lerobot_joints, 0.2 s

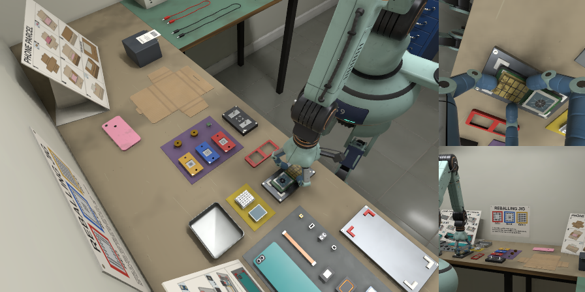R joints -1 28 124 0 20 12, 380 5 843, 0 0 -100, 98 -19 0, 44, tips 0 -30 133, 26 15 133, -26 15 133. Torso joints 280. Base. Camera 801 137 1548, -41 -42 -81, -65 76 -6
{"j1.pos": -0.7, "j2.pos": 28.4, "j3.pos": 124.0, "j4.pos": -0.1, "j5.pos": 20.1, "j6.pos": 11.5, "grip.pos": 31, "thumb_x.pos": 0.0, "thumb_y.pos": -30.4, "thumb_z.pos": 132.7, "index_x.pos": 26.0, "index_y.pos": 14.7, "index_z.pos": 132.5, "middle_x.pos": -26.0, "middle_y.pos": 15.0, "middle_z.pos": 132.7, "t1.pos": 280.0, "forward.pos": 0.0, "left.pos": 0.0, "turn_left.pos": 0.0}

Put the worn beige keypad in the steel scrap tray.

{"j1.pos": -0.7, "j2.pos": 28.4, "j3.pos": 124.0, "j4.pos": -0.1, "j5.pos": 20.1, "j6.pos": 11.5, "grip.pos": 26, "thumb_x.pos": 0.0, "thumb_y.pos": -24.4, "thumb_z.pos": 132.7, "index_x.pos": 22.0, "index_y.pos": 12.7, "index_z.pos": 132.6, "middle_x.pos": -22.0, "middle_y.pos": 12.0, "middle_z.pos": 132.7, "t1.pos": 280.0, "forward.pos": 0.0, "left.pos": 0.0, "turn_left.pos": 0.0}
